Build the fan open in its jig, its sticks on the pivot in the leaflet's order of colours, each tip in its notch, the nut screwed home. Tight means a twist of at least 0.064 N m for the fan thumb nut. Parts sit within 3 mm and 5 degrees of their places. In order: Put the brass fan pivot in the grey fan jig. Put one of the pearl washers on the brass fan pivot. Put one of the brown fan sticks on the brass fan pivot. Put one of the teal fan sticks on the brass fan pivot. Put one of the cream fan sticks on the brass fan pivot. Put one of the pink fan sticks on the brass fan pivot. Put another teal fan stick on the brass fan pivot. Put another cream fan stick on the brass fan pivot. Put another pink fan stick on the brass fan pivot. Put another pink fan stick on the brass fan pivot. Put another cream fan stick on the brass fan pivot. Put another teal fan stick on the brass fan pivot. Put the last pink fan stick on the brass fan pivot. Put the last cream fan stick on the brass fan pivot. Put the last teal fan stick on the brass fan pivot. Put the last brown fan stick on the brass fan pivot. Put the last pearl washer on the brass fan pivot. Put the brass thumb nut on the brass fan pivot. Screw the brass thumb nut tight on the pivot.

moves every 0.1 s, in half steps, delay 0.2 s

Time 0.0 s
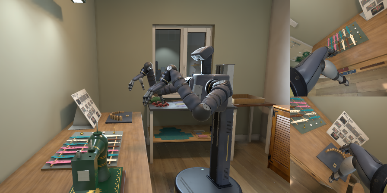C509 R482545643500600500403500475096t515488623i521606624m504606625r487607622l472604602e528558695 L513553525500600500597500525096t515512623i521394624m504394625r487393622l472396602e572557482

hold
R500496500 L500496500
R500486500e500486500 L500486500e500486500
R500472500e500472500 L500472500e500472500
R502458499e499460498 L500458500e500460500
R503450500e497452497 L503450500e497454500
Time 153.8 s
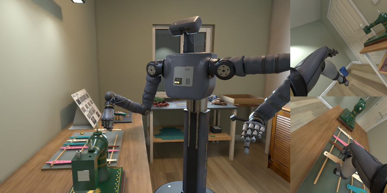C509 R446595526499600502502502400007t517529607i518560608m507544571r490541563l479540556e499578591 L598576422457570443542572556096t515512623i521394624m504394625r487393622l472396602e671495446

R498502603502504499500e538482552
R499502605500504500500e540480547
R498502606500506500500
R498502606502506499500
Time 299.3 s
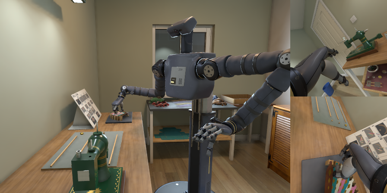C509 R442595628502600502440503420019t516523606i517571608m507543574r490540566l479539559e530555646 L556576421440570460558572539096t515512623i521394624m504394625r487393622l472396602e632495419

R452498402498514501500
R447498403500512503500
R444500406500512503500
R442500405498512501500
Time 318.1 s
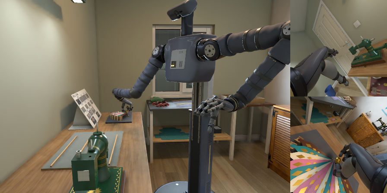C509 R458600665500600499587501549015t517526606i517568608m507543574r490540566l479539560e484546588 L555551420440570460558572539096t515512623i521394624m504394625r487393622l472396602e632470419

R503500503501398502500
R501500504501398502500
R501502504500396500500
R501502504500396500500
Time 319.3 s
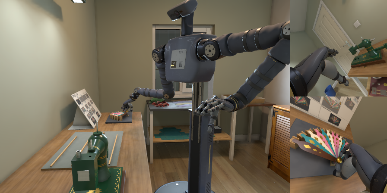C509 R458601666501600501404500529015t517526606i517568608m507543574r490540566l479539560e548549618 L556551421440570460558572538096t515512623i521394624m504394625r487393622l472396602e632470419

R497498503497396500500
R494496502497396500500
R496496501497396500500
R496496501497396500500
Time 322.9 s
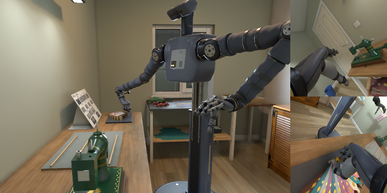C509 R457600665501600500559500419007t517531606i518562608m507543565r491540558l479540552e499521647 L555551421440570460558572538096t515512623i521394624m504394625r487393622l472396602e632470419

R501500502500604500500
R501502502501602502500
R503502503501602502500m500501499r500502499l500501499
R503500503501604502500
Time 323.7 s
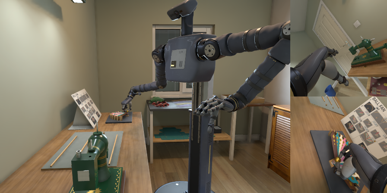C509 R457600666501600500420501440008t517531606i518562608m507545563r490543556l478542551e535533643 L556551421440570460558572539096t515512623i521394624m504394625r487393622l472396602e632470419

R503502500503602500500
R502502499503604500500e525556408
R500500497503604500500
R502500496503602500500e457574371
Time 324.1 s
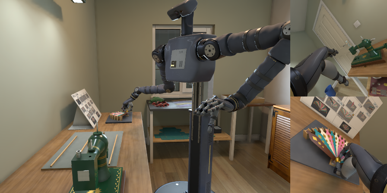C509 R458600667501600499401501513008t517531606i518562608m507545563r490543556l478542551e550540631 L556551421440570460558572539096t515512623i521394624m504394625r487393622l472396602e632470419

R500502497503602500500
R499500496502604499500
R499500496503604497500
R499500496502604496500
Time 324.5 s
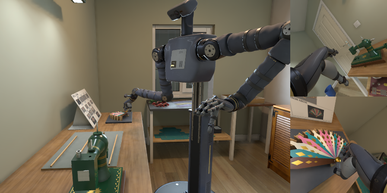C509 R458600667499600499438500579008t518531606i518562608m507545563r490543556l478542551e542555606 L556551421440570460558572539096t515512623i521394624m504394625r487393622l472396602e632470419

R499500496500604497500e380498438
R497500497502604496500
R497500497502604496500
R497500497500604497500
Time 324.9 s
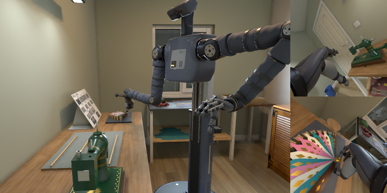C509 R459600666499600499512501599008t518531606i518562608m507545563r490543556l478542551e518558587 L556551420440570460558572539096t515512623i521394624m504394625r487393622l472396602e632470419

R497500497500604497500
R496500498500604497500
R496500498500602497500
R497500500499602498500
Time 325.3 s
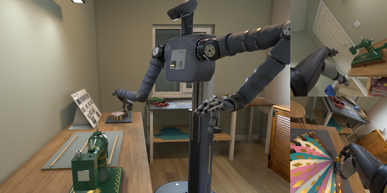C509 R458600665499600500572501570008t518531606i518562608m507545563r490543556l478542551e494551586 L556551420440570460558572539096t515512623i521394624m504394625r487393622l472396602e632470419

R497500500499604498500
R497500503499604498500
R497500503499600498500
R498500501497588500500
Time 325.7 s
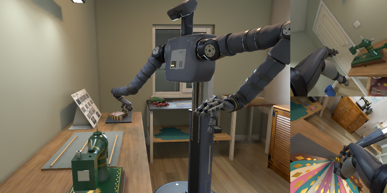C509 R458601665500600501599500490008t518531606i518562608m507545563r490543556l478542551e476539598 L555551420440570460558572539096t515512623i521394624m504394625r487393622l472396602e632470419

R498500501498572501500e488460554
R498500501500552500500
R500500500500534500500
R501500502500516500500
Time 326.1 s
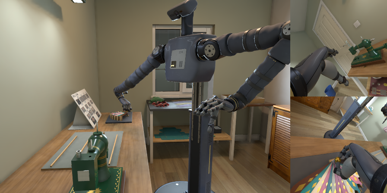C509 R457601665500600500576500435008t518531606i518562608m507545563r490543556l478542551e471528614 L556551421440570460558572538096t515512623i521394624m504394625r487393622l472396602e632470419

hold
hold
Rt500504498i501494497
Rt500501500i500498500
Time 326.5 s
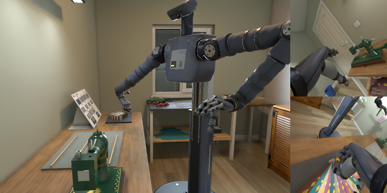C509 R457600665500600500568500427008t518531606i518562608m507545563r490543556l478542551e471526617 L555551421440570460558572538096t515512623i521394624m504394625r487393622l472396602e632470419

Rt500499500i500501500
Rt500497501i500503500
Rt500496500i500504500
Rt500495501i500504500
Rt500497500
Rt500499499m500499502r500499501l500499501
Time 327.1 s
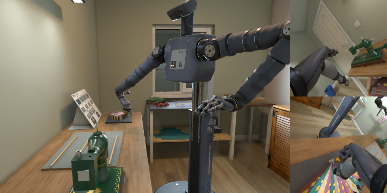C509 R457601665500600500568500427012t518528607i518565608m507545563r490543556l478542551e471526617 L556551421440570460558572538096t515512623i521394624m504394625r487393622l472396602e632470419

Rm500499506r500499502l501497503
Rt499501500m500498507r500498506l500499504
R500498500500496500500m500499507r500499504l501498504
R500500500500484500500m500500505l501499505
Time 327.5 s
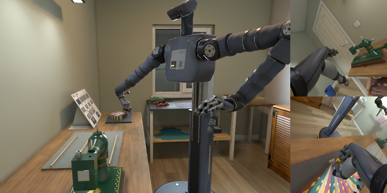C509 R457601665500600500568500427015t518525606i518568608m507544565r490542557l478541552e471526617 L555551421440570460558572538096t515512623i521394624m504394625r487393622l472396602e632470419

R502500499500468500500m499501504r500498503
R502500499500450500500r500498503l500500503
R502500499500430500500r500499503
R502500499500412500500r500500502l500500501
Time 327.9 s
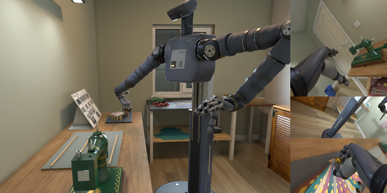C509 R457600665500600500577500436014t517526607i518568608m506543573r490541562l479539557e471528615 L556551421440570460558572538096t515512623i521394624m504394625r487393622l472396602e632470419

R504500499500400500500e523552413
R503500500502396499500r500501501
R503500500502396499500r500501501
R503502500500396500500
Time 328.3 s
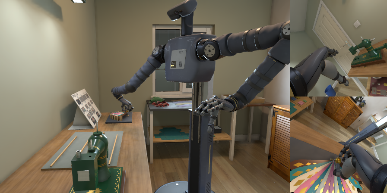C509 R458600665499600500600501493014t517526607i518568608m506544574r490539565l479539559e474537600 L555551421440570460558572539096t515512623i521394624m504394625r487393622l472396602e632470419

R501500502500396500500
R503500503500396500500
R503502503500396500500
R503502503501396502500e612540490
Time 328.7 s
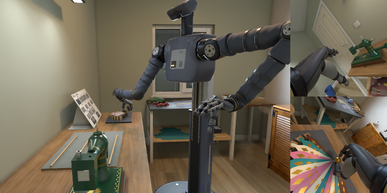C509 R458600666500600500575500566014t517526607i518568608m506544574r490540566l479539559e488549584 L555551421440570460558572539096t515512623i521394624m504394625r487393622l472396602e632470419

R501500504501396502500
R501500504500396500500
R500500506498396501500e621512560
R500500506498396501500
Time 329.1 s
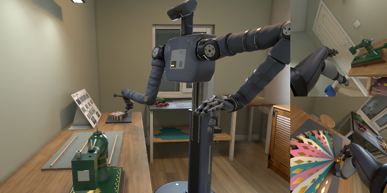C509 R458600666501600500507500600014t517526607i518568608m506544574r490540566l479539559e511557581 L555551420440570460558572539096t515512623i521394624m504394625r487393622l472396602e632470419

R500500506498396501500
R498500504497396503500
R498500504497396503500
R498500504497396503500e555438631
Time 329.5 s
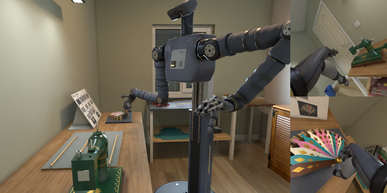C509 R458600666502600501434500575014t517526607i518568608m506544574r490540566l479539559e536557598 L556551421440570460558572538096t515512623i521394624m504394625r487393622l472396602e632470419

R498498504497396503500e519436620
R498498504498396501500
R498498504497396500500e457450589
R497498503497396500500
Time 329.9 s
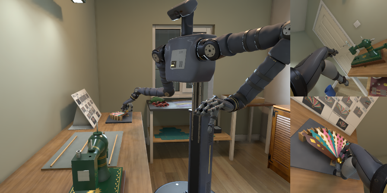C509 R457601666501600501400501506014t517526607i518568608m506544574r490540566l479539559e548545624 L556551421440570460558572538096t515512623i521394624m504394625r487393622l472396602e632470419

R496496501496396501500
R496496501497396500500
R496496501497394500500
R497496500499394498500
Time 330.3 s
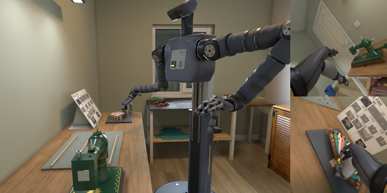C509 R457601666500600501425501434014t517526607i518568608m506544574r490540566l479539559e536535641 L556551421440570460558572539096t515512623i521394624m504394625r487393622l472396602e632470419

R497494500499396498500
R498494501499396498500
R498494501499396498500
R500494500502396499500
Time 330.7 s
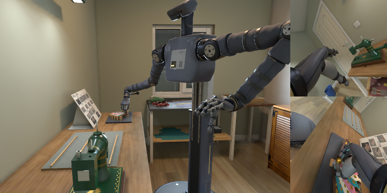C509 R457601665500600501494501400014t517526607i518568608m506544574r490540566l479539559e514527648 L555551421440570460558572538096t515512623i521394624m504394625r487393622l472396602e632470419

R501494502502400499500
R501494502500412497500
R501496502499428498500e483482504
R500498500500448500500e492476512
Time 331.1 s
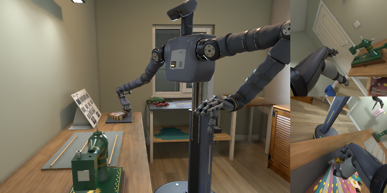C509 R457601665499600501566501425014t517526607i518568608m506544574r490540566l479539559e500522647 L555551421440570460558572538096t515512623i521394624m504394625r487393622l472396602e632470419

R500498500500466500500e493474514
hold
hold
R500500500500500500500
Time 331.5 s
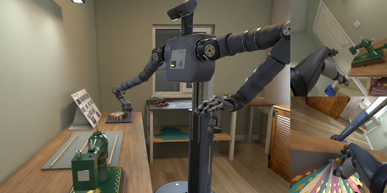C509 R457600665500600500591500459014t517526607i518568608m506544574r490540566l479539559e498517649 L555551421440570460558572538096t515512623i521394624m504394625r487393622l472396602e632470419

hold
Rt501505500i500494500
hold
Ri500494500
Rt500499500i501494499
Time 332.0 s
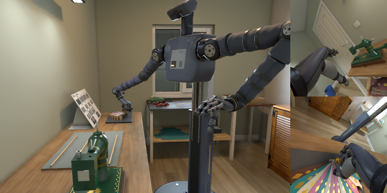C509 R457600665500600500592500460011t517528607i518565609m506544574r490540566l479539559e498517649 L555551421440570460558572538096t515512623i521394624m504394625r487393622l472396602e632470419

Rt500499499i501497498
Rt500503498i501495497m500500498r500500498l500501498
Rt501508496i501494496m501500497r500500497l501500497
Rl501500497
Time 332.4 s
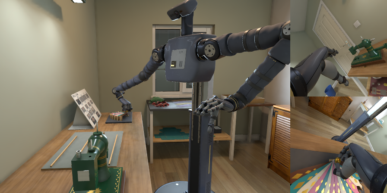C509 R457600665500600500592500460009t518528607i518561608m506544574r490540566l479539559e498517649 L555551421440570460558572538096t515512623i521394624m504394625r487393622l472396602e632470419

Rt500508497i501492497m500500497r500500497l501501498
R501500502499502498500m500500497r500500497l500500498
R501500502499508498500m500500497l500500498
R500500500500516500500i502491496m500500497r500500497l500500498
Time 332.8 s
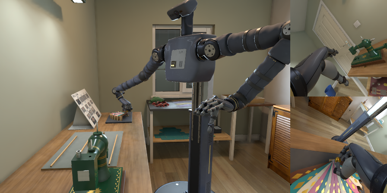C509 R457600665500600500592500460007t518531606i518562608m506544570r490540562l479540556e498517649 L555551421440570460558572538096t515512623i521394624m504394625r487393622l472396602e632470419

R500500500500528500500
R500500500500550500500t501506497m500500497r500501497l500501498
R498500501500570500500
R498502501500588500500
